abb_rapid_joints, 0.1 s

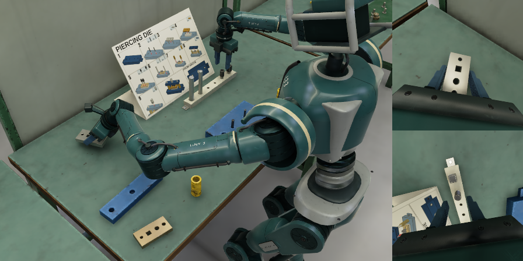R joints 78 38 -76 72 -101 93 -56, 567 -257 916, 0 0 -100, -100 2 0, 43. L joints 68 39 -79 67 -142 57 64, 686 347 862, 62 27 -74, 39 -92 -1, 52. Torso joints 384. Base. Camera -256 884 1834, 47 -56 -68, -76 -65 0
T_ROB_R: MoveAbsJ [78.3,37.8,-76.4,71.9,-100.7,92.8,-56.2], vmax, fine, tool0;
T_ROB_R: g_MoveTo 43.5;
T_ROB_L: MoveAbsJ [68.4,39.2,-79.3,67.0,-142.4,57.3,64.5], vmax, fine, tool0;
T_ROB_L: g_MoveTo 51.9;
Set_torso [384.3];
Set_base [0.0,0.0,0.0];

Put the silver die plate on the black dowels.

T_ROB_R: MoveAbsJ [78.3,37.9,-76.4,72.1,-100.7,92.7,-56.1], vmax, fine, tool0;
T_ROB_L: MoveAbsJ [67.5,46.7,-79.7,83.5,-140.6,55.8,59.1], vmax, fine, tool0;
T_ROB_L: g_MoveTo 42.9;
Set_base [-0.2,-0.1,0.0];
